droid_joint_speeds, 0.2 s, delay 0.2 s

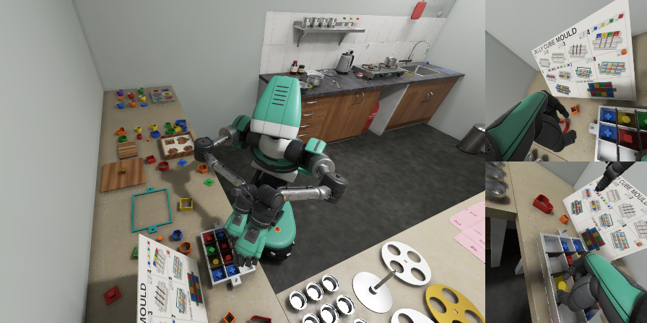R joints 116 12 -91 86 61 -78 71, 616 78 33, 0 -2 -100, 99 12 0, 11, tips 15 29 124, 15 67 125, 7 44 63, -10 43 56, -22 42 51. L joints 128 28 -85 61 77 -78 34, 738 163 192, 0 0 -100, -100 0 0, 16, tips 15 -25 124, 15 -68 126, 6 -43 74, -10 -40 66, -21 -39 59. Torso joints 97. Base. Camera 1048 289 854, -69 -35 -64, -50 86 7

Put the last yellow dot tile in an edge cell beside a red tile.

[0.17, -0.02, -0.03, -0.03, 0.16, -0.01, -0.02, 0.77, 0.003, -0.013, 0.000, 0.000, 0.005, 0.000, 0.000, -0.004, 0.020, 0.001, -0.003, 0.019, 0.005, -0.009, 0.011, 0.00, 0.00, 0.00, 0.01, 0.00, 0.00, 0.00, 0.84, 0.000, 0.000, 0.000, 0.000, 0.000, 0.000, 0.000, 0.000, 0.000, 0.000, 0.000, 0.000, 0.000, 0.000, 0.000, -0.001, 0.000, 0.000, 0.00]
